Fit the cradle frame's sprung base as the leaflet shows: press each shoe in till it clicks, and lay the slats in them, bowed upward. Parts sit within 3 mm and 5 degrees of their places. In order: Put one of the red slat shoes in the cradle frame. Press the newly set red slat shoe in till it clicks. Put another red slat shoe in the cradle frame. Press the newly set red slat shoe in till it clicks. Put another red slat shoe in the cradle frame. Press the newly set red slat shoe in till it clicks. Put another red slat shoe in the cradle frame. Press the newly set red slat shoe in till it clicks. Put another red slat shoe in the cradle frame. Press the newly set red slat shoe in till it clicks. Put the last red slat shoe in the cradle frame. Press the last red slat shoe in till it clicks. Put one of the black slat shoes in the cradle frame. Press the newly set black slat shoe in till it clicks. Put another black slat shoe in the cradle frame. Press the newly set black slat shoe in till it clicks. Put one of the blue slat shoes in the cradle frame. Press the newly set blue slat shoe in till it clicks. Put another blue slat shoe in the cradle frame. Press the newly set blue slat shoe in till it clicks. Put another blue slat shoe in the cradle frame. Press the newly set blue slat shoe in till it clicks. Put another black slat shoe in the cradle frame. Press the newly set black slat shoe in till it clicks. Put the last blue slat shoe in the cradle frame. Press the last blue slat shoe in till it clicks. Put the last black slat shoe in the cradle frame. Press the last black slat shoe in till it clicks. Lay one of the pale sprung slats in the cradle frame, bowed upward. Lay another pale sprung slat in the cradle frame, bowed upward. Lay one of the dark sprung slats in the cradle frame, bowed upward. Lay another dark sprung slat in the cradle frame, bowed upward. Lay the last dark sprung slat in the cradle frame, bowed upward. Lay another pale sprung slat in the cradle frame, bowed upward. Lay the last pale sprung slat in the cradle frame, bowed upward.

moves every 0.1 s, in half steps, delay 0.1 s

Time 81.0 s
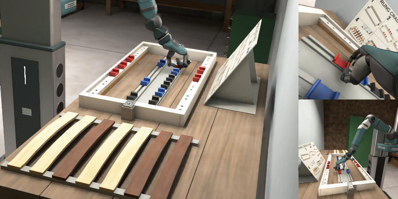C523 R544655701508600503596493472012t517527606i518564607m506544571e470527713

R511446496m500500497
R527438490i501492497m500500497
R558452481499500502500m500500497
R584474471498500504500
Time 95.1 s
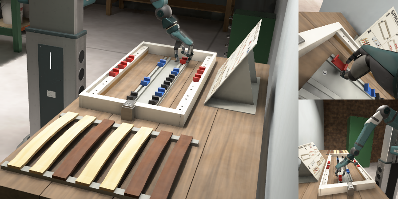C523 R550653723498600492595500470022t515521624i516572625m507544567e481525752

R500498500m500500506
R500490500m500501504
R500480500
R500466500
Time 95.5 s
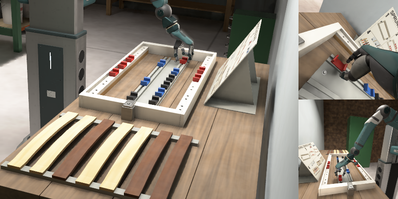C523 R550651723498600492595500470024t515520624i516573625m507544573e480523752

R500458500m500500501
R500464500
R500472500
R500484500
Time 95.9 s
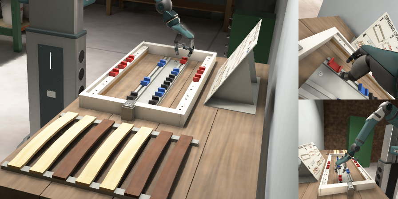C523 R550643723498600492595500470024t515520624i516573625m507544574e478518753

hold
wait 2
Ri500502501
Rt500493502i499510502
Rt500481502i499521501
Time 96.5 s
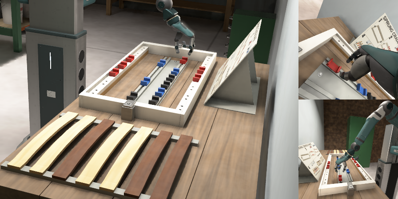C523 R550643723498600492595500470027t515518625i515576626m507544574e477517753

Rt500473499i500527498
Rt500475497i501522496
hold
hold
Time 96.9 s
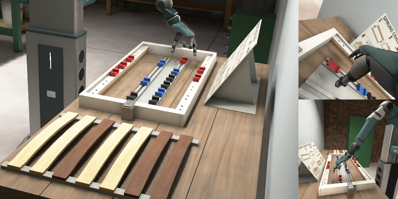C523 R550643723498600492595500470069t515490624i515604624m507544574e477517753

Ri500502500
hold
hold
R499514497497500496500t500502501i500495502
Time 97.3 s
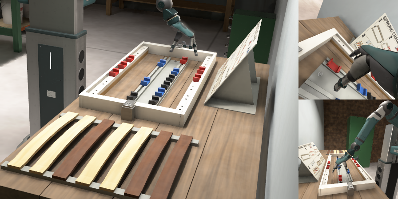C523 R550643723498600492595500470072t515488623i516606624m507544574e477517753

R499528497497500492500t500512502i500488502
R499536497497502492500
R499530497497502492500t500513501i499487498
R499520497i499490492
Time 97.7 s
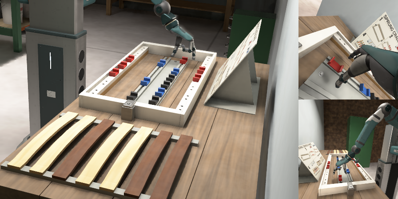C523 R550649723503599490595494469054t515499626i515593625m507544574e479522752

Ri500488485
Rt500501497i501489484
Rt500505493i501490489
Rt500509486i501497496
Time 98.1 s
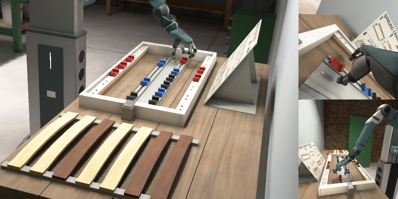C523 R550650722503599489595493469040t515505623i516577608m507544574e480523752

Rt501511483i501496499
Rt501510487
Rt500503499i500498500
Rt499501501i500496499m500500499
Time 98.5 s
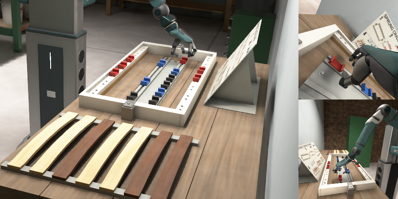C523 R550650722503599489595493469026t516517608i517573607m507544574e480523752

Rt500502499i500499500m499500500
Rt500504496i500498499m500500499
Rt501506496i501497499m500500497
Rt501502499i500501501m500500501
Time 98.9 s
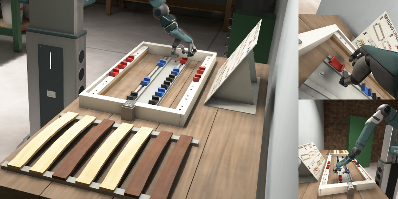C523 R550650722503599489595493469022t516521606i517571607m506544573e480523752

Ri500500501m500500501
R499502502i499503501m500500502
R499512502
R500522500
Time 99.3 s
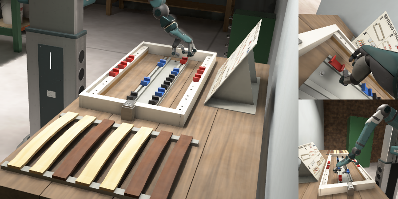C523 R550651723503599489595493469022t517521606i517572608m506544574e480523752

R500528500
R500528500t500505500i500495500
R498520499
R500510500
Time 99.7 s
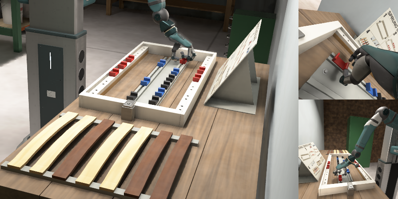C523 R550656723503599489595494469017t517524606i517569608m506544574e482527751

Ri500495500
Rt500501500i500495500
R500500500t500502500i500495500
Rt500499500i500499500
